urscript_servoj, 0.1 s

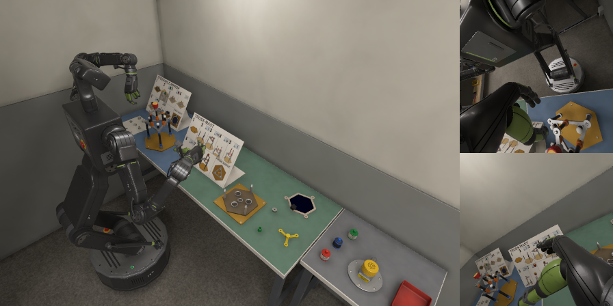R joints -14 39 73 122 -66 91 -132, 276 -381 376, 23 92 -31, 97 -25 0, 96, tips 15 -12 123, 21 106 124, 4 106 125, -13 107 122, -28 104 102. L joints 130 58 -105 117 137 -88 -94, 330 202 364, 35 -1 -93, 80 51 30, 47, tips 15 -16 124, 24 -78 126, 7 -78 126, -10 -40 66, -21 -39 60. Torso joints 440. Base. Camera -284 -1211 1141, 55 55 -63, 73 -68 4
servoj([-0.2505, 0.6796, 1.2665, 2.1309, -1.1600, 1.5841, -2.3117]) # right
rq_move(0) # right
set_thumb([0.015, -0.012, 0.123]) # right
set_index([0.021, 0.106, 0.124]) # right
set_middle([0.004, 0.106, 0.125]) # right
set_ring([-0.013, 0.107, 0.122]) # right
set_little([-0.028, 0.104, 0.102]) # right
servoj([2.2753, 1.0210, -1.8376, 2.0455, 2.3886, -1.5436, -1.6371]) # left
rq_move(130) # left
set_thumb([0.015, -0.016, 0.124]) # left
set_index([0.024, -0.078, 0.126]) # left
set_middle([0.007, -0.078, 0.126]) # left
set_ring([-0.010, -0.040, 0.066]) # left
set_little([-0.021, -0.039, 0.060]) # left
set_torso([0.440])
set_base([0.000, 0.000, 0.0000])

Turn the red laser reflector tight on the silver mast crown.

halt
